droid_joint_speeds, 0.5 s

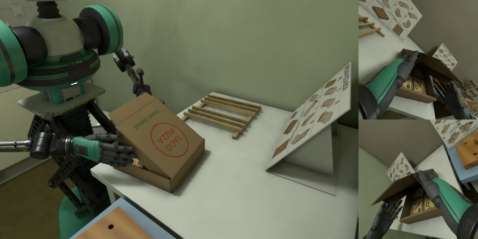R joints -27 50 -14 134 54 -2 64, 358 -76 912, 21 97 -13, 97 -22 -8, 29, tips 55 104 74, 26 143 98, 4 152 103, -17 145 98, -40 123 85. L joints -30 42 -13 135 43 -5 68, 351 63 912, 24 -96 -14, -97 -25 7, 29, tips 55 -104 74, 26 -143 97, 5 -153 103, -17 -145 97, -40 -123 85. Torso joints 256. Base. Camera 854 -483 1317, -47 73 -50, 85 52 -4

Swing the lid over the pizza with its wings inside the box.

[-0.12, 0.38, 0.28, 0.10, 0.15, -0.39, 0.17, 0.73, 0.000, 0.000, 0.000, 0.001, 0.002, -0.002, 0.000, 0.001, -0.002, 0.000, 0.000, 0.000, 0.000, 0.000, 0.000, -0.08, 0.35, 0.25, 0.13, 0.17, -0.44, 0.16, 0.74, 0.000, 0.000, 0.000, 0.002, 0.000, -0.001, 0.000, 0.000, -0.002, 0.000, 0.000, 0.000, 0.000, 0.000, 0.000, 0.000, 0.000, 0.000, 0.000]
